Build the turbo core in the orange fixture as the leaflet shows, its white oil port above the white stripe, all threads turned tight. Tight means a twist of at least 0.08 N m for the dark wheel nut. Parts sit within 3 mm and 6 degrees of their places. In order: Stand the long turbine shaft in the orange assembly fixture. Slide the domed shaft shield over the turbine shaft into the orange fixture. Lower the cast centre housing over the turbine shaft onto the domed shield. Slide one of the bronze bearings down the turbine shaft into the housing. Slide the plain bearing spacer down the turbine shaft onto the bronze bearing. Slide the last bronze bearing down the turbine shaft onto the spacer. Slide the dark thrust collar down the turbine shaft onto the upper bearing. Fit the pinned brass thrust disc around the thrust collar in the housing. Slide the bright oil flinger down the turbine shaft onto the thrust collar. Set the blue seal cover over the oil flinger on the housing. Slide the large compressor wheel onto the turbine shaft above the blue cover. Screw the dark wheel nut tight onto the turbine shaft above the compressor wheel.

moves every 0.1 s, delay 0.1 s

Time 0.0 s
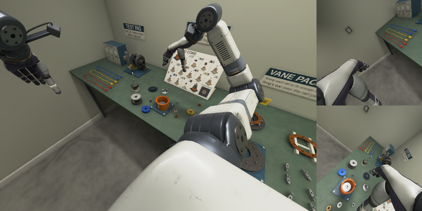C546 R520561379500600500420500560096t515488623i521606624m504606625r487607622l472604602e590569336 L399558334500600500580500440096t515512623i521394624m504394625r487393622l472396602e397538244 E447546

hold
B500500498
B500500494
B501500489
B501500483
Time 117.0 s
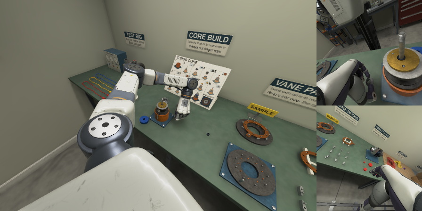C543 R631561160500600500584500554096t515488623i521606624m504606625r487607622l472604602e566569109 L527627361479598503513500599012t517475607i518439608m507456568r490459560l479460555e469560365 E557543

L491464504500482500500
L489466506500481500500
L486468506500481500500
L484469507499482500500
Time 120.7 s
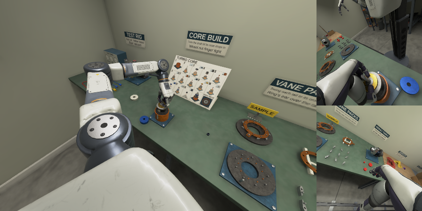C543 R631561160500600500584500554096t515488623i521606624m504606625r487607622l472604602e567569109 L506610369483598490449499586017t516478607i518436609m507456568r490459560l479460555e436555357 E557543

Lt500499500m500500505r500501503l500502503
Li500499499r500501503
Lt500498500l500500502
L500499500i500501500m499500501r500500502
L500494500l500500501
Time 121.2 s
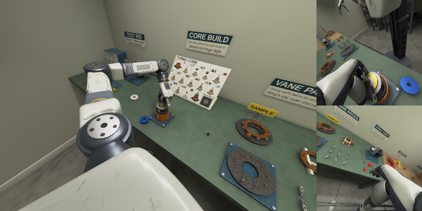C543 R631561160500600500584500554096t515488623i521606624m504606625r487607622l472604602e567569109 L506610369483598490449499586021t516479607i517428608m507456573r491460564l479462558e436555357 E557543

L500486500r499500502l500500501
L500478500m500500501
L500471500
L500472500
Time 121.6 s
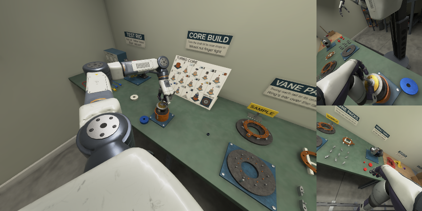C543 R631561160500600500584500554096t515488623i521606624m504606625r487607622l472604602e567569109 L506605369483598490449499586020t516478607i517428608m506456574r490460566l478461559e435554357 E557543

L500479500
L500488500
L500495500
hold
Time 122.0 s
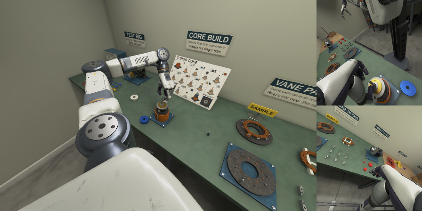C543 R631561160500600500584500554096t515488623i521606624m504606625r487607622l472604602e567569109 L506596369483598490449499586020t516478607i517428608m506456574r490460566l478461559e435553357 E557543

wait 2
Lt501502504i500496506m500500504
Lt501510513i501486515m499495522
Lt501522517i503474516m499473543
Lt500529512i504473510m500448545
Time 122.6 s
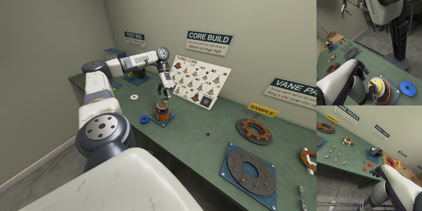C543 R631561160500600500584500554096t515488623i521606624m504606625r487607622l472604602e567569109 L506595369483598490449499586026t517481611i516423615m506457581r490460566l478461559e435553357 E557543

Lt500524504i505481502m501448528
Lt498514499i504495500m501463509
Li503498499m501481500
hold
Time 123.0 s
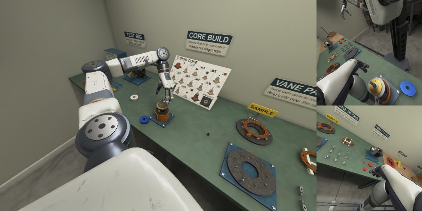C543 R631561160500600500584500554096t515488623i521606624m504606625r487607622l472604602e567569109 L506595369483598490449499586096t517510623i522396625m506403626r490460566l478461559e435553357 E557543

hold
hold
L498492499500499500500t500489501i500509501m500509500
L494486498500498500500m500512500
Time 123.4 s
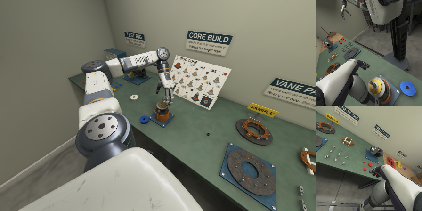C543 R631561160500600500584500554096t515488623i521606624m504606625r487607622l472604602e567569109 L506595369483598490449499586096t515512623i523395624m506394625r490460566l478461559e435553357 E557543

L481492496501496499500i500508501m500512500
L468505493502493497500t499494500i500506500m500505500
L460517492503490496500t500494501i500503501
L460525491503488495500t500486501i500507501m500505500r500499498l501500499
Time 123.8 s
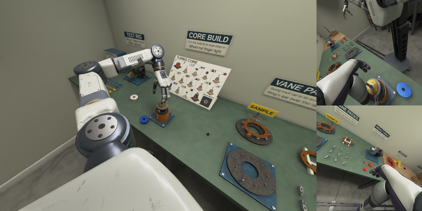C543 R631561160500600500584500554096t515488623i521606624m504606625r487607622l472604602e566569109 L499593368485598491444499583080t515501624i523405625m506406625r490460566l478461559e427553352 E557543

L464531492503487495500t500499500i500502500m500502500r501500500l501500500
L469534493504487495500e464500464
L473539494505486496500r500500501e470501467
L478541495505487496500t500503500e476501471
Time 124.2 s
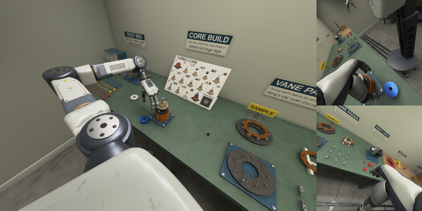C543 R631561160500600500584500554096t515488623i521606624m504606625r487607622l472604602e567569109 L483607364494600495428499569072t515496624i523409625m506409625r491460566l479461559e407552334 E557543

L484542496504489496500e484500479
L489541498503491497500
L495534499502494498500
L498524500502497499500
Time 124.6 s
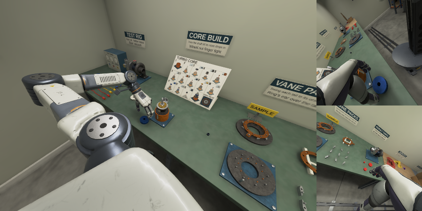C543 R631561160500600500584500554096t515488623i521606624m504606625r487607622l472604602e567569109 L477623363499600499419500558074t515498624i523409625m506409625r490460566l479461559e403553329 E557543

L500515500
L500508500
L500504500
hold
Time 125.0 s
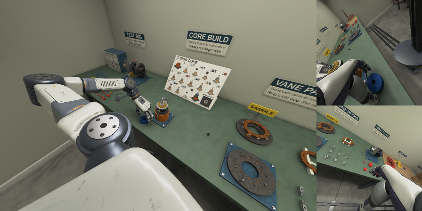C543 R631561160500600500584500554096t515488623i521606624m504606625r487607622l472604602e567569109 L476630363500600501417500556074t515498624i523409625m506409625r490460566l479461559e403553329 E557543

hold
hold
L500506499
L500513499499499500500
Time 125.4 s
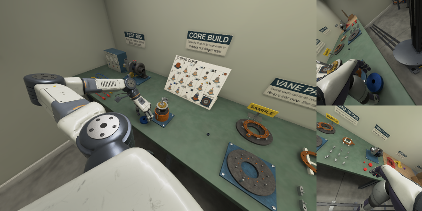C543 R631561160500600500584500554096t515488623i521606624m504606625r487607622l472604602e567569109 L476631363500600501417500556074t515498624i523409625m506409625r490460566l479461559e403553329 E557543

L500514500
L500510500
hold
hold
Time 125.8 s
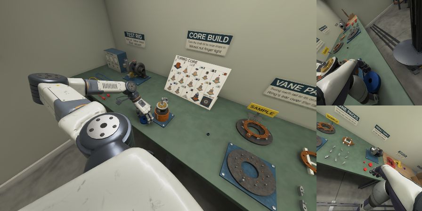C543 R631561160500600500584500554096t515488623i521606624m504606625r487607622l472604602e567569109 L476636363500600500417500555074t515498624i523409625m506409625r490460566l479461559e404553330 E557543

L500500500
hold
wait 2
Lt500495500i500505500m500505500
hold
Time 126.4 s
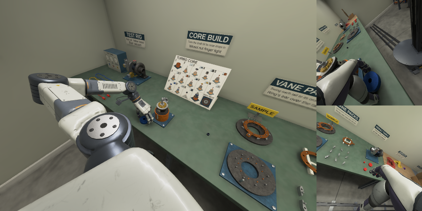C543 R631561160500600500584500554096t515488623i521606624m504606625r487607622l472604602e567569109 L476636363500600500417500555074t515498624i523409625m506409625r490460566l479461559e404553330 E557543

Lt500495500i500505500m500505500
Lt500495500i500505500m500505500
Lt500495500i500505500m500505500
Li501505500m500505500
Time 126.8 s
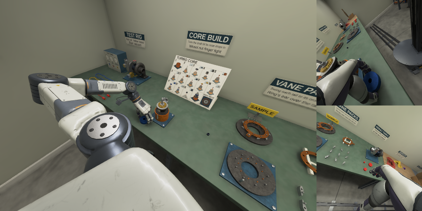C543 R631561160500600500584500554096t515488623i521606624m504606625r487607622l472604602e567569109 L476636363500600500417500555063t515493624i523415625m506414625r490460566l479461559e404553330 E557543

Lt500496500i501505500m500505500
Lt500501500i500501500m500505500
Lt500496500i499502500m500501500
Lt501486499i499505500m500504499r500500497l500499498
Lt501477497i499509499m500507498l500500497
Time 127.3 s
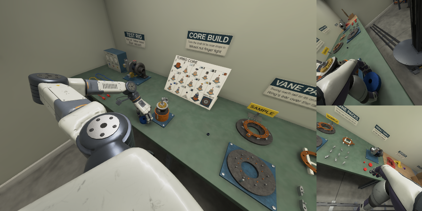C543 R631561160500600500584500554096t515488623i521606624m504606625r487607622l472604602e567569109 L476636363500600500417500555056t515490624i523419625m506419625r490460566l479461559e404553330 E557543

Lt501477497i499510499m500509498r500500497
L500499500t501477496i499513498m500512497r500500497l501500498
L500494500r500500497l501499498
L500488500l501499498
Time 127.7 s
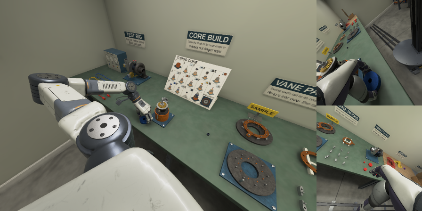C543 R631561160500600500584500554096t515488623i521606624m504606625r487607622l472604602e567569109 L476635363500600500417500555053t515487624i523419625m506419625r490460563l479461556e404553330 E557543

L500478500500498500500r500500497l500500498
L501468500500496500500m500511498l500500498
L504459501500492500500e491499486
L508453502500489500500r500499498l500499498
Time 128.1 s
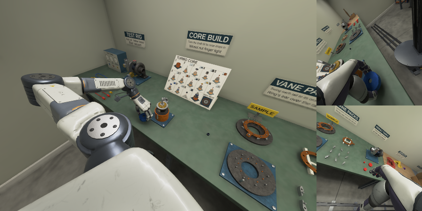C543 R631561160500600500584500554096t515488623i521606624m504606625r487607622l472604602e567569109 L477625363500600500415500552053t515488624i524420625m506420625r490460559l479460553e401552326 E557543

L513451503500487500500
L517453504500486500500
L521457505500485500500t502477497r500499498l500499499
L526460507500484500500
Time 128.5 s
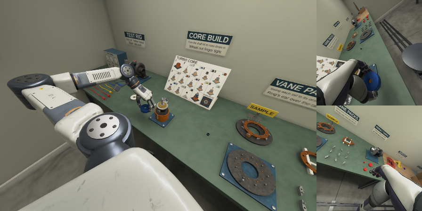C543 R631561160500600500584500554096t515488623i521606624m504606625r487607622l472604602e566570109 L482605364500600500406500535053t515488624i524420625m506420625r490459558l478459552e400551324 E557543

L532465509499485500500
L537470509499486500500r499498499
L537480510500488500500
L534489509500491499500
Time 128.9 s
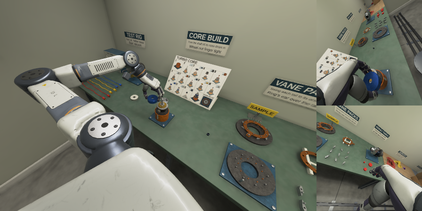C543 R631561160500600500584500554096t515488623i521606624m504606625r487607622l472604602e567570109 L494593367499600500401500517053t515488624i524420625m506420625r490458556l478458551e404549330 E557543

L525496506500495499500
L516500503500497500500
L508502502
L504502501
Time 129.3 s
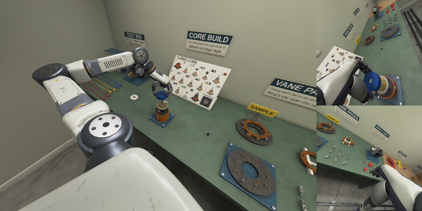C543 R631561160500600500584500554096t515488623i521606624m504606625r487607622l472604602e566569109 L505590370500600499400500508053t515488624i524420625m506420625r490457556l478458551e409549337 E557543

hold
hold
hold
L500501500
L500505500
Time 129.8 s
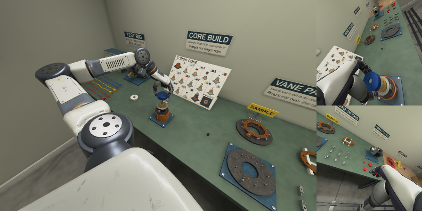C543 R631561160500600500584500554096t515488623i521606624m504606625r487607622l472604602e566569109 L506591370500600499400500507053t515488624i524420625m506420625r490457556l478458551e410549338 E557543

L500514500e500503500
L500523500
L500528500
L499528500
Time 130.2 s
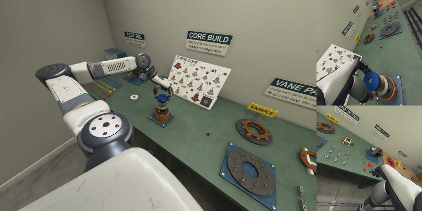C543 R631561160500600500584500554096t515488623i521606624m504606625r487607622l472604602e567569109 L506599370500600499400500507053t515488624i524420625m506420625r490457556l478458551e410549338 E557543

L500523500
L500516500
L500510499
L500505500
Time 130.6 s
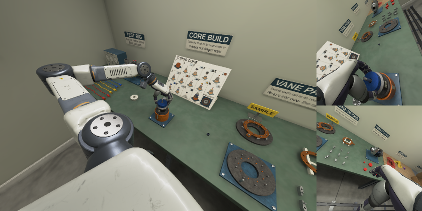C543 R631561160500600500584500554096t515488623i521606624m504606625r487607622l472604602e567569109 L506606370500600499400500507053t515488624i524420625m506420625r490457556l478458551e410549338 E557543

hold
L500500500
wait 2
Lt502482498i499509499m500508499
Lt501494500i500503500m500503500
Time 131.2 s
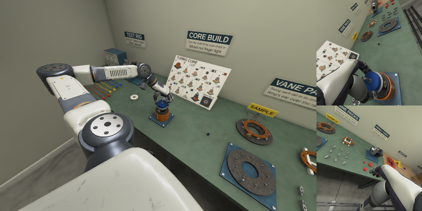C543 R631561160500600500584500554096t515488623i521606624m504606625r487607622l472604602e567569109 L506607370500600500400500507053t515488624i524420625m506420625r490457556l478458551e410549338 E557543

Lt500501500i500499500m500499500
Lt500503500i500497500m500497500
Lt500505500i500495500m500495500
Lt500508500i500491500m500491500r500502504l501502502
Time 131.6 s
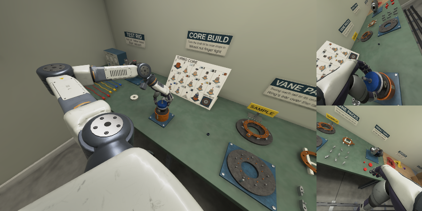C543 R631561160500600500584500554096t515488623i521606624m504606625r487607622l472604602e567569109 L506607370500600500400500507058t515491625i524418625m506418625r490457556l478458551e410549338 E557543

Lt500506500i500493500m500493500r500501503l501503503
Lt500503500i500496500m500496500r500502507l500502505
Lr500500504
Lt500499500r500501503l500500502
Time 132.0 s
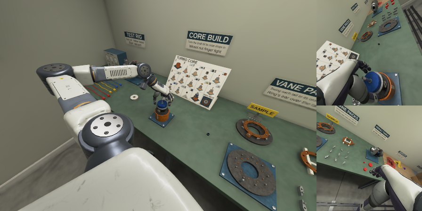C543 R631561160500600500584500554096t515488623i521606624m504606625r487607622l472604602e567569109 L506607370500600500400500507072t515497625i524410625m506410625r490459561l478461555e410549338 E557543

Lr500500502l501500502
Lr500500502
Lr500500502l501500502
Lr500500502l500500502
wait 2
L500490500t500496500i500505500m500505500r500501501
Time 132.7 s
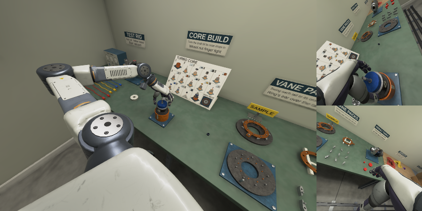C543 R631561160500600500584500554096t515488623i521606624m504606625r487607622l472604602e567569109 L506607370500600500400500507071t515496625i524410625m506410625r490459565l478461559e410549338 E557543

L500478500
L500465501t500496500i500505500m500505500
L501461505t500496500i500503500
L503473523t500493500i500504500m500504499r500500499
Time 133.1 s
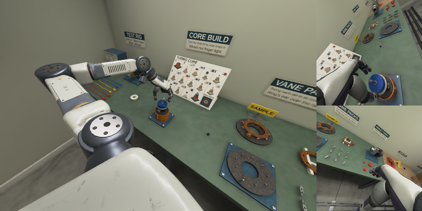C543 R631561160500600500584500554096t515488623i521606624m504606625r487607622l472604602e567569109 L506596371500600500400500507062t515493625i524415625m506415625r490460566l478461559e410549338 E557543

L506491542t500498500i500501500m500501500r500499500
L508509553t500491499i499505500m500505499r500500499l501500499
L509519554t500502500i500499500m500499500r500500501l501500500
L508526551
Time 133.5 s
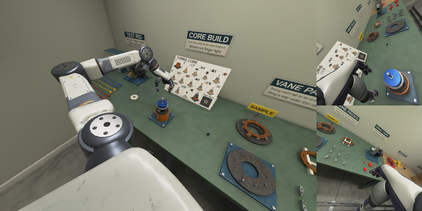C543 R631561160500600500584500554096t515488623i521606624m504606625r487607622l472604602e566569109 L509594388500600499400500507052t515486624i523419625m506419625r490460566l479461559e417550345 E557543

L507530546501499500500l500500501
L506536542
L505542538
L504545530
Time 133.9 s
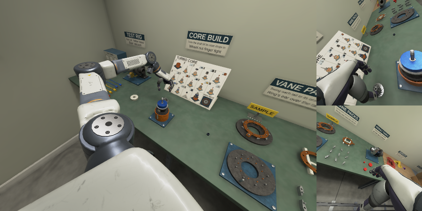C543 R631561160500600500584500554096t515488623i521606624m504606625r487607622l472604602e567569109 L512607407500600499400500507058t515490625i524417625m506417625r490460567l479461560e429553354 E557543

L503545521
L501537511
L500527503
L500517500
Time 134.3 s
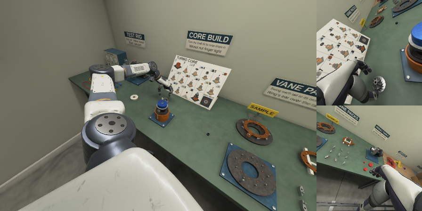C543 R631561160500600500584500554096t515488623i521606624m504606625r487607622l472604602e567569109 L513624414500600499400500507058t515490625i524417625m506417625r490460567l479461560e438558358 E557543

L500510500
L500504500
hold
L500500500
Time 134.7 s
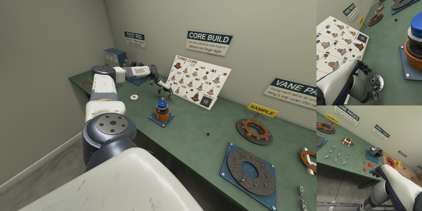C543 R631561160500600500584500554096t515488623i521606624m504606625r487607622l472604602e567569109 L513628414500600500400500506058t515490625i524417625m506417625r490460567l479461560e439559359 E557543

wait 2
L502509500
L503517501
L502518501501500500500
L502512501
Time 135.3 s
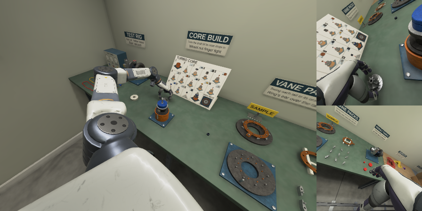C543 R631561160500600500584500554096t515488623i521606624m504606625r487607622l472604602e567569109 L513632414500600500400500507058t515490625i524417625m506417625r490460567l479461560e441560359 E557543

L501506500
hold
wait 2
Lt500495500i500505500m500505501
hold
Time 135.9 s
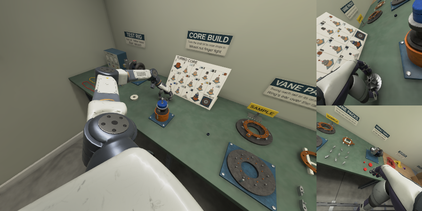C543 R631561160500600500584500554096t515488623i521606624m504606625r487607622l472604602e567569109 L514635415500600501400500506058t515490625i524417625m506417625r490460567l479461560e441561359 E557543

Lt500495500i500505500m500505500
Lt500496500i500505500m500506500
Lt500496500i500505500m500506500
Lt500496500i500505500m500505500
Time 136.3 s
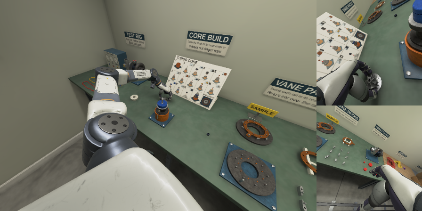C543 R631561160500600500584500554096t515488623i521606624m504606625r487607622l472604602e567569109 L514634415500600501400500506047t515485625i524422625m506423625r490460567l479461560e442561359 E557543

Lt500496500i500505500m500506500
Lt500496500i500505500m500506500
Lt499500500i500505500m500501500
Lt500497499i500501500m500502499r500500499
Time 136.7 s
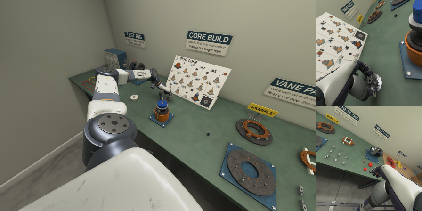C543 R631561160500600500584500554096t515488623i521606624m504606625r487607622l472604602e567569109 L514634415500600501400500506038t515482625i524429626m506429626r490460567l479461560e441561359 E557543

Lt500492498i499502499m500503498r500500498l500500499
Lt501487498i499503499m500505498r500500497l501500497
L500497500t501486498i499505499m500506498r500500497
L500493500r500500497l501499497
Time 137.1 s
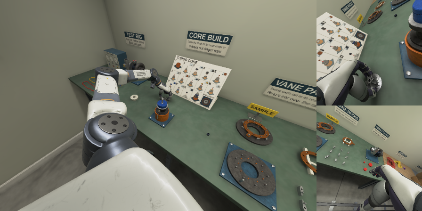C543 R631561160500600500584500554096t515488623i521606624m504606625r487607622l472604602e567569109 L514634415500600501400500506037t515481624i524429625m506429625r490460564l479461558e441561359 E557543

L500485500t501489498r500500497l501499497
L500475499m500507498r500500497
L499465496r500500497l500500498
L499456492r500500497l500500498
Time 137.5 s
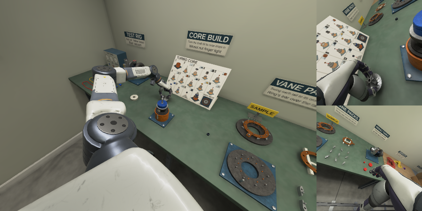C543 R631561160500600500584500554096t515488623i521606624m504606625r487607622l472604602e567569109 L514627414500600501400500506036t515480624i524428625m506429625r490460561l479460555e440559359 E557543

L497452487
L497451481r500499497l500499498
L495454474
L495458468
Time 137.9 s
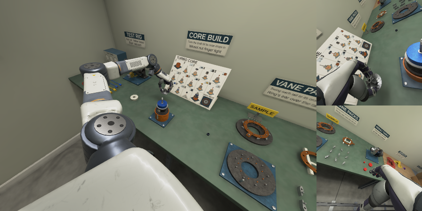C543 R631561160500600500584500554096t515488623i521606624m504606625r487607622l472604602e567569109 L513607408500600501400500506036t515480624i524429625m506429625r490460558l479460552e433555356 E557543

Re499500500 L493463462e475495484
L493468458r500499499l500499499
L493474455499501499500
L492482453
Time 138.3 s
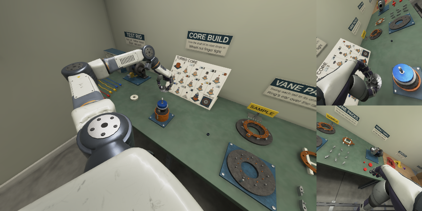C543 R631561160500600500584500554096t515488623i521606624m504606625r487607622l472604602e566569109 L510592392500600501400500506036t515480624i524429625m506429625r490459557l478459551e422552349 E557543

L492489455r499498499
L493495461
L495500472
L497502483
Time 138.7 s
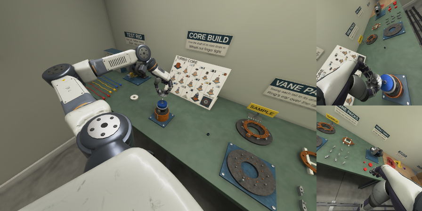C543 R631561160500600500584500554096t515488623i521606624m504606625r487607622l472604602e567569109 L507588375501600501400501507036t515480624i524429625m506429625r490457556l478458551e413551341 E557543

L499503490
L500502494
hold
L500500499
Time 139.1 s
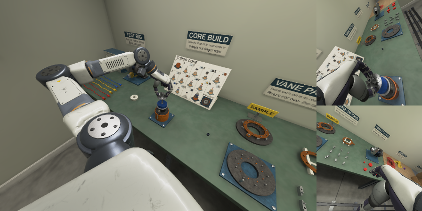C543 R631561160500600500584500554096t515488623i521606624m504606625r487607622l472604602e566569109 L506589370501600500400501507036t515480624i524429625m506429625r490457556l478458551e410550338 E557543

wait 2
L500502501
L500504502499500500500
L500506502
L500507501
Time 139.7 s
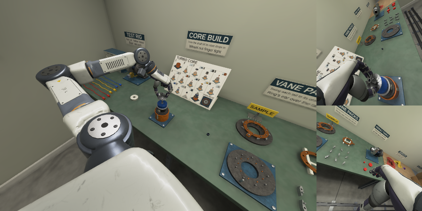C543 R631561160500600500584500554096t515488623i521606624m504606625r487607622l472604602e566569109 L506590371501600500400501507036t515480624i524429625m506429625r490457556l478458551e410550338 E557543

L500507500
L500508500
L500512500
L500516500
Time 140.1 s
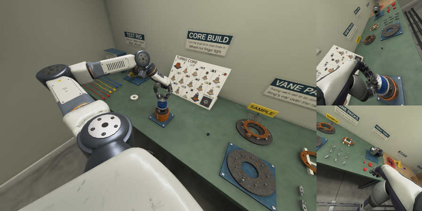C543 R631561160500600500584500554096t515488623i521606624m504606625r487607622l472604602e566569109 L506593371501600499400501507036t515480624i524429625m506429625r490457556l478458551e410550338 E557543

L499517500
L499514500
L500510500
L500506500
